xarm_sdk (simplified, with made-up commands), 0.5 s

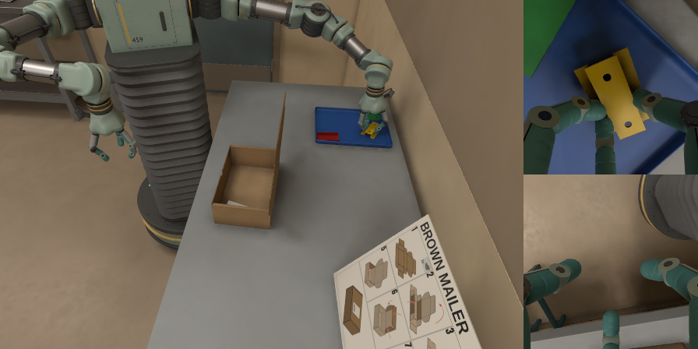R 442 -139 141, 0 0 -100, -45 90 0, 64, tips 0 -40 147, 34 20 146, -34 20 147. L 386 735 21, 5 7 -100, 67 74 8, 18, tips 0 31 147, 10 -7 142, -1 -8 145. Base. Camera 1267 93 802, -68 17 -72, 24 97 0
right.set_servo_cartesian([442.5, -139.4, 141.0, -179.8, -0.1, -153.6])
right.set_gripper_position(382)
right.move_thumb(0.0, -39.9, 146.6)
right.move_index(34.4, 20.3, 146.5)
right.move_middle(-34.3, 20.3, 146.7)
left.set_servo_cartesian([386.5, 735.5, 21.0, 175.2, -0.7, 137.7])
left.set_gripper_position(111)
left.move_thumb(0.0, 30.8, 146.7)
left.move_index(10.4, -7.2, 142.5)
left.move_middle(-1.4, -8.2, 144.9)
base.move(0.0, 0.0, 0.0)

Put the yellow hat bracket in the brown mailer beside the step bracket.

right.set_servo_cartesian([442.6, -139.4, 140.9, -179.8, -0.1, -153.6])
right.move_thumb(0.0, -40.2, 146.7)
right.move_index(35.0, 20.4, 146.8)
right.move_middle(-34.3, 20.4, 146.6)
left.set_servo_cartesian([384.8, 732.7, 76.3, 175.2, -0.7, 137.7])
left.set_gripper_position(21)
left.move_thumb(0.0, 13.3, 140.5)
left.move_index(0.6, -1.1, 136.7)
left.move_middle(9.6, 7.8, 133.9)
base.move(-0.1, 0.0, 0.0)
